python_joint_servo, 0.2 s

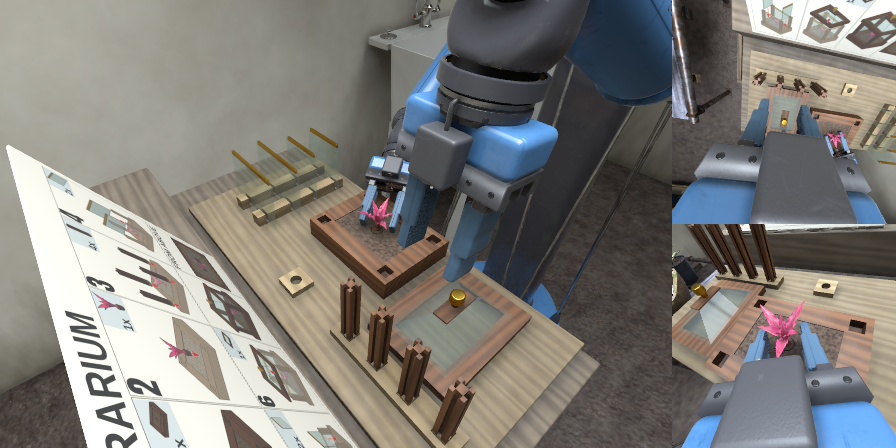R joints -7 -22 81 103 -19 -113, 410 -104 75, 80 42 -42, 46 -89 0, 45. L joints -11 25 93 -1 -110 8, 591 125 301, 15 0 -99, -4 -100 0, 42. Torso joints 831. Base. Camera 809 249 540, -48 -57 -67, -76 65 -2
right.servo_j([-0.118, -0.385, 1.413, 1.802, -0.336, -1.974])
right.gripper.move(0.045)
left.servo_j([-0.185, 0.445, 1.622, -0.024, -1.919, 0.133])
left.gripper.move(0.042)
torso.move(0.831)
base.move(0.000, 0.000, 0.000)

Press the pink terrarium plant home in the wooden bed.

right.servo_j([-0.103, -0.403, 1.435, 1.778, -0.348, -1.956])
left.servo_j([-0.185, 0.444, 1.623, -0.024, -1.920, 0.133])
